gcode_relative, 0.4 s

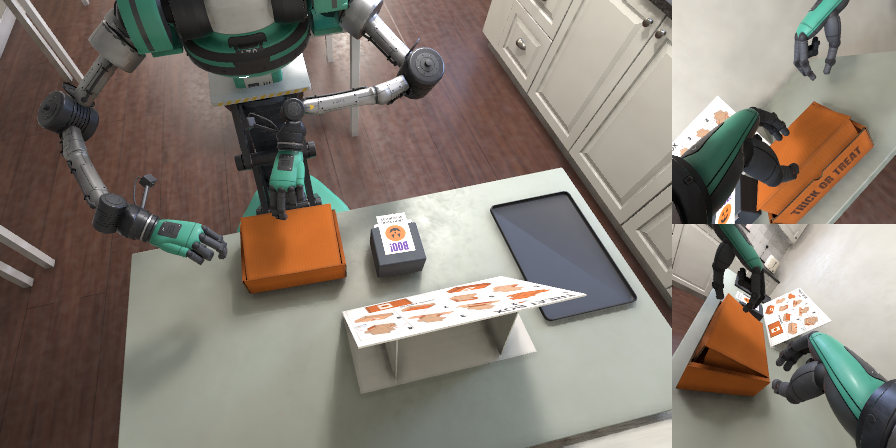R 517 -165 168, 16 35 -92, 35 85 39, 20, tips 15 29 125, 23 65 126, 6 64 125, -10 40 66, -21 39 60. L 427 6 165, 24 -8 -97, -91 32 -25, 46, tips 15 -16 124, 23 -77 125, 6 -77 125, -10 -40 66, -21 -39 59. Base. Camera 961 46 927, -51 8 -86, 21 98 -4

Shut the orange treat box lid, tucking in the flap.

T1 G91 G1 X0.0 Y0.0 Z0.0 A0.0 B0.0 C0.0 S20.6
T2 G91 G1 X-17.9 Y5.7 Z-26.9 A5.6 B15.1 C3.3 S45.8
